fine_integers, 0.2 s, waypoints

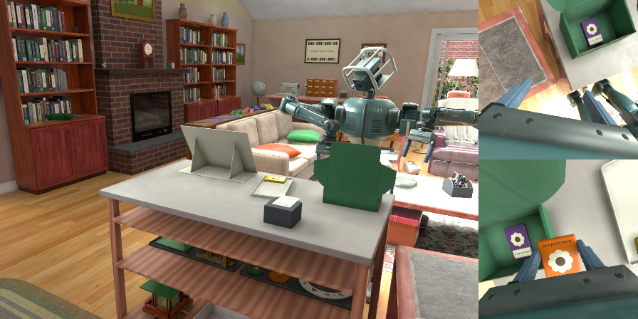R 492 -102 130, 18 0 -98, -2 -100 0, 69. L 366 266 212, 30 -20 -93, -56 -83 -1, 100. Base. Camera 2139 258 608, -86 -43 -26, -45 89 2
49223,-10163,12971,-31271,363,-2869,6905,36635,26590,21209,28562,-8844,5379,10016,0,0,0

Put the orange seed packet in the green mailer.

49809,-4679,13025,-31259,169,-2910,6730,36679,26631,21210,28553,-8841,5390,10016,-7,-1,-1
